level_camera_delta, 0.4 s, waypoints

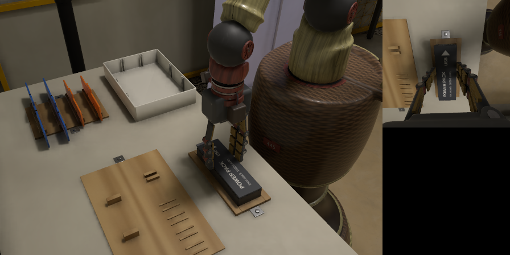R 67 600 627, 0 100 -1, 88 0 48, 58. Camera 650, 0 64 77, 100 1 0

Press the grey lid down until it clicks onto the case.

R500499500500500500515
